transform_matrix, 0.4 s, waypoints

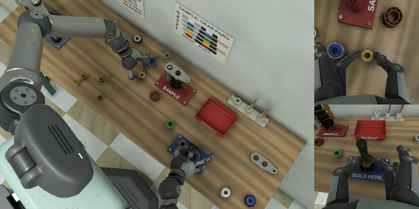R 449 -93 92, 77 29 -58, 34 -94 -1, 9, tips 0 -16 145, 23 78 145, 0 10 146, -23 78 145. L 527 316 19, 16 -44 -88, -94 -34 0, 28, tips 0 25 145, 23 -99 132, 0 -21 147, -23 -99 132. Base. Camera 154 -229 1448, 22 26 -94, 76 -65 0
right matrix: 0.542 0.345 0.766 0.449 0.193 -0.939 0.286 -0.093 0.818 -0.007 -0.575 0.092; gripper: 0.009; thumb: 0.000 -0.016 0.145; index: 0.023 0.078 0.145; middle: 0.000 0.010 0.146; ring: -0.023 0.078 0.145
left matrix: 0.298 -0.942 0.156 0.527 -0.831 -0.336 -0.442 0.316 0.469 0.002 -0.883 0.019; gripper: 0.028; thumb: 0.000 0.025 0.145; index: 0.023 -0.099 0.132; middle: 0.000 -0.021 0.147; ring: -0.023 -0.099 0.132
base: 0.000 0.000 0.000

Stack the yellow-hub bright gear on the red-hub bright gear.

right matrix: 0.542 0.346 0.766 0.448 0.192 -0.938 0.288 -0.093 0.818 -0.009 -0.575 0.093; gripper: 0.000; thumb: 0.000 -0.001 0.138; index: 0.023 0.077 0.145; middle: 0.000 -0.014 0.134; ring: -0.023 0.077 0.146
left matrix: 0.297 -0.942 0.160 0.527 -0.832 -0.337 -0.441 0.317 0.469 -0.002 -0.883 0.023; gripper: 0.011; thumb: 0.000 0.008 0.139; index: 0.023 -0.091 0.139; middle: 0.000 0.004 0.136; ring: -0.023 -0.091 0.139
